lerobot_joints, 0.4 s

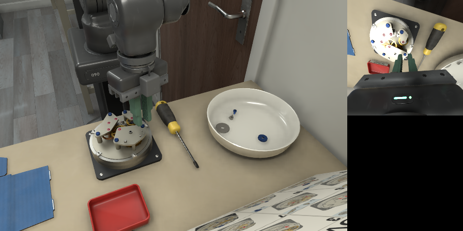R joints -8 36 91 -4 47 169, 564 -10 85, 11 -4 -99, -36 93 -7, 14. Torso joints 460. Camera 975 -101 485, -68 27 -69, 36 93 1
{"j1.pos": -7.5, "j2.pos": 35.9, "j3.pos": 90.7, "j4.pos": -3.9, "j5.pos": 47.4, "j6.pos": 168.5, "grip.pos": 13, "t1.pos": 460.4}

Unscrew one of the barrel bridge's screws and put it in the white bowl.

{"j1.pos": -7.4, "j2.pos": 37.1, "j3.pos": 91.3, "j4.pos": -4.0, "j5.pos": 45.6, "j6.pos": 168.6, "grip.pos": 13, "t1.pos": 460.4}
